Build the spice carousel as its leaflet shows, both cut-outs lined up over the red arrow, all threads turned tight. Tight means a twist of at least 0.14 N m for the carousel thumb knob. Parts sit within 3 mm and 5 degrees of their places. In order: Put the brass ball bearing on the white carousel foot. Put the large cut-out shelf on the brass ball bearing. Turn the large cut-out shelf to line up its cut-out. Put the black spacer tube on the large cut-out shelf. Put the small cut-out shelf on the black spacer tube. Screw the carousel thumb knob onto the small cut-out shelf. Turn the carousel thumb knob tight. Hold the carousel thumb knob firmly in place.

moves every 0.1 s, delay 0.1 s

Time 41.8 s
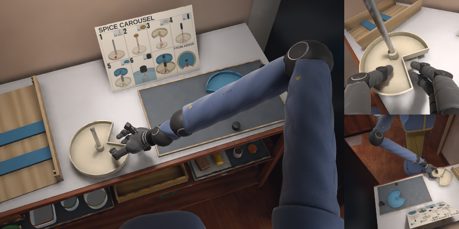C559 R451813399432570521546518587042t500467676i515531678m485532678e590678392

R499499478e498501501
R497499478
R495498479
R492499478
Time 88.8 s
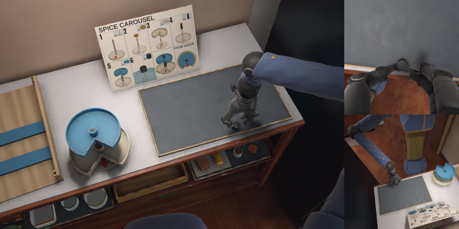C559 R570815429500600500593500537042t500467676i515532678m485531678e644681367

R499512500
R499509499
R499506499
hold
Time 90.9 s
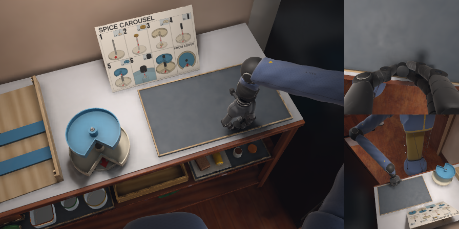C559 R570821429500600500593500537023t500477676i515521678m485523678e644684368

R500484499
R499483499
R499484499
R499488499
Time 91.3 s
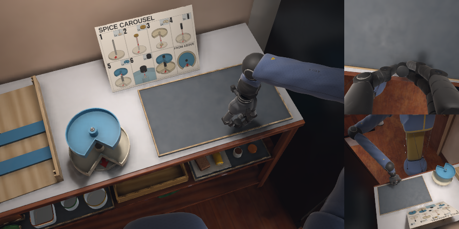C559 R570815429500600501593500537023t500477676i515521678m485523678e645681367

R499493499
R499497499
hold
hold
R495492498
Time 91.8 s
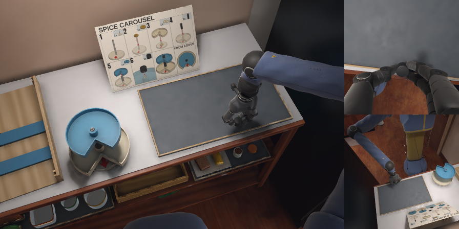C559 R570813429500600500593500537023t500477676i515521678m485523678e645680367

R488484496500499500500
R478479494
R469479492500498499500
R459478491500496499500e477489516
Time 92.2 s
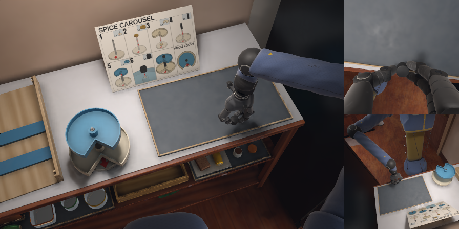C559 R564807428500600500593500538023t500477676i515521678m485523678e644678368

R452477490500495500500e472489518
R449478489499494500500e470490519
R449480488499492500500
R448481488500491500500
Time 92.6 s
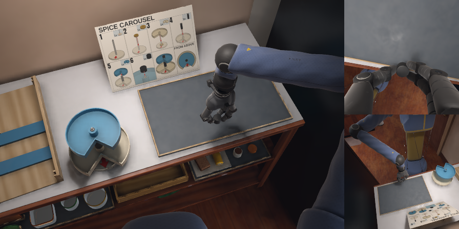C559 R544799424500600500589500545023t500477676i515521678m485523678e633673375

R448481487500491500500e463482518
R448481488500491500500e458474518
R448481488500491500500e459478516
R448482488499490500500
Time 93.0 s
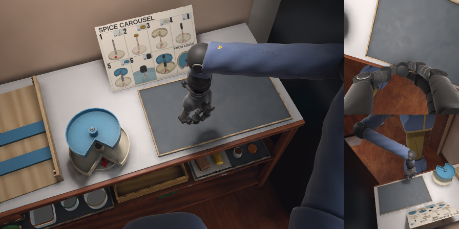C559 R523792420500600501583499556023t500477676i515521678m485523678e617666383

R448483488499490500500
R448483488500490500500
R447483487500489501500e457490511
R447483487500489501500e451474508
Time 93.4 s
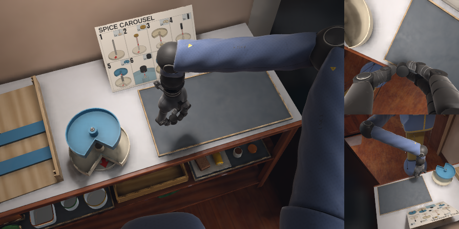C559 R498784415500600500572500570023t500477676i515521678m485523678e595659390

R448483488500490500500e451473506
R447482488500490500500
R448483488500490500500
R449484488500491500500
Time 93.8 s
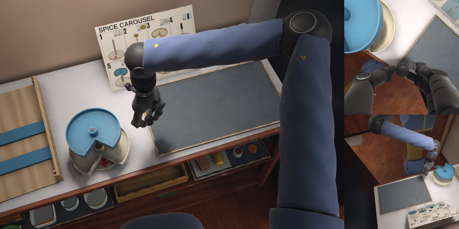C559 R476777410500600500561500579023t500477676i515521678m485523678e574650392

R449484488500492501500
R447484488500492501500
R447485488500492500500
R447486488500493500500
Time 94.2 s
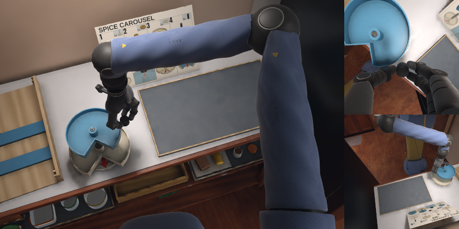C559 R454771406500600500551500586023t500477676i515521678m485523678e554648392

R449486488501494500500
R456489489501496500500e457488492
R463492491500497501500e460481489
R473496494e470487491
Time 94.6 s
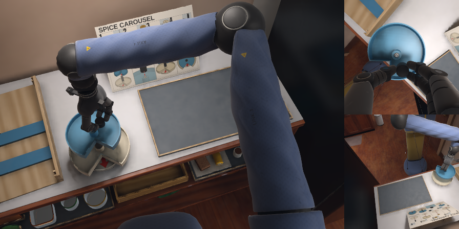C559 R435767402500600500545500589023t500477676i515521678m485523678e536642389

R482499495
R491501497
hold
hold
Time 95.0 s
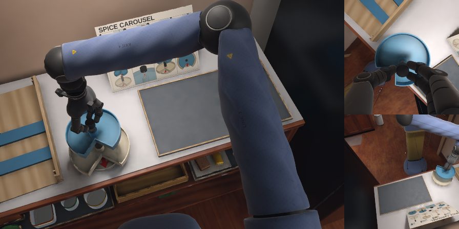C559 R431767401500600500545500589023t500477676i515521678m485523678e531641387

Rt500510497i500490497m500491497
hold
hold
R499499498
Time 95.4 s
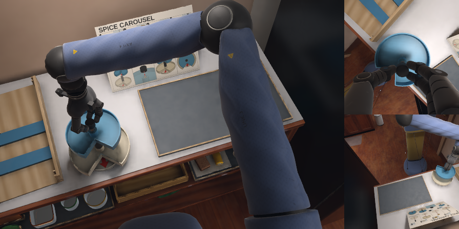C559 R431767401499600500545500589023t500477676i515521678m485522678e532641388

hold
R499499498500500499500
hold
hold
hold
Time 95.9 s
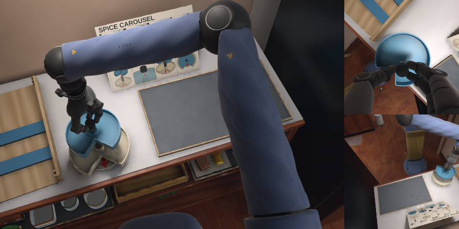C559 R431767401500600500545500589023t500476676i515521678m485522678e531641387

R499504499
R499510500
R498513500
R498512499
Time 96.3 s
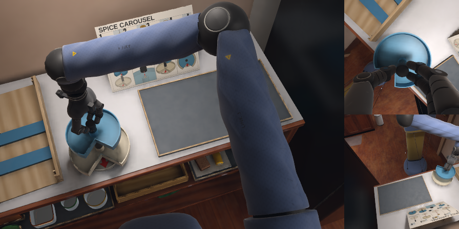C559 R430771402500600500545500589023t500476676i515521678m485522678e530643388

R499510498
R499507498501501500500
R499503499501507500500
R499501498500515500500
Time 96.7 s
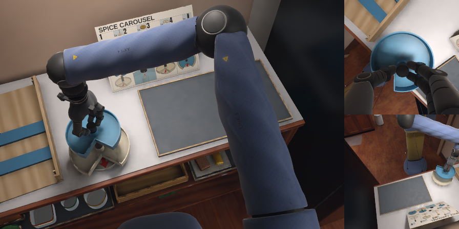C559 R430774402500600501548499588022t500477676i515521678m485522677e530646388

R498501499500523500500
R498501499500530500500
R498501499500537500500
R498500500500543500500
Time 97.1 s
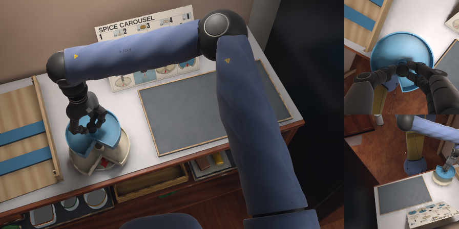C559 R430774402500600501579499561022t500477676i515521678m485523677e531651390

R498500500500549500500
R498500500500552501500
R499500501500553501500
R499500501500553500500
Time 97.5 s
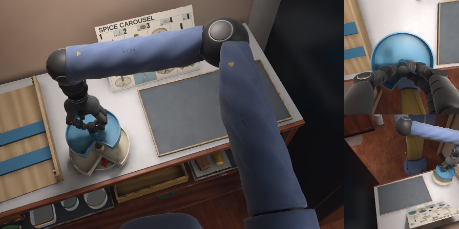C559 R430774402500600500600500493022t500477676i515521678m485523678e534659392

R499500501500553500500
R499500501500552500500e501516502
R499500501500551500500
R500500501500551500500
